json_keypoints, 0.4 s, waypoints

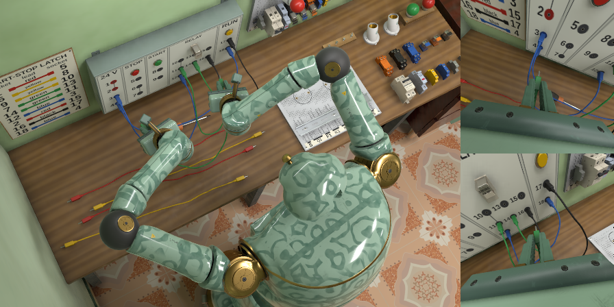R 565 -82 1020, 70 -36 -62, -45 -89 1, 11. L 586 177 994, 68 3 -73, 4 -100 0, 11. Base. Camera 17 493 2606, 21 -27 -94, -60 -79 10
{"right": {"points": [480.5, -39.3, 1093.6, 571.7, -68.6, 1019.6, 557.8, -96.0, 1019.8]}, "left": {"points": [504.8, 173.5, 1081.8, 587.0, 161.2, 993.9, 585.9, 191.9, 993.9]}, "base": [0.0, 0.0, 0.000]}

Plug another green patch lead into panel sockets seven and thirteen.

{"right": {"points": [528.8, -46.5, 1114.3, 623.4, -57.1, 1040.6, 619.3, -76.6, 1040.7]}, "left": {"points": [560.8, 139.5, 1041.8, 640.5, 118.3, 954.1, 643.2, 138.1, 954.0]}}
